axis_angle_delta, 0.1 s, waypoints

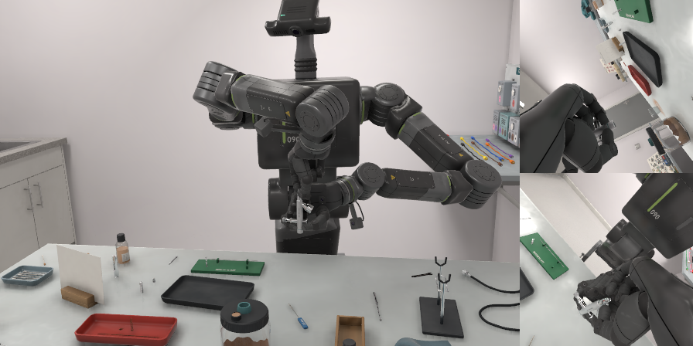R 440 -38 217, -6 -2 -100, -98 -18 7, 7, tips 17 31 106, 18 63 107, 6 43 74, -10 40 66, -21 39 59. L 450 -46 151, 92 -34 -22, 34 94 0, 0, tips 18 -35 106, 19 -55 108, 7 -45 62, -11 -43 55, -23 -42 51. Base. Camera 1377 -72 502, -97 -5 -24, -4 100 -4

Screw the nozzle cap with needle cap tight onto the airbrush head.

right position: 0.0 0.1 0.1; rotation: 0.47 0.60 0.65 0.1; gripper: 0.0; thumb: 0.0 0.5 0.0; index: 0.0 -0.5 0.0; middle: 0.0 0.0 0.0; ring: 0.0 0.0 0.0; little: 0.0 0.0 0.0
left position: 0.1 0.0 -0.1; rotation: 0.54 0.84 -0.05 0.4; thumb: 0.2 -2.0 -1.1; index: 0.5 2.1 -1.7; middle: 0.0 0.0 -0.1; ring: 0.1 0.0 0.0; little: 0.1 0.0 -0.1
base: 0.0 0.0 0.0
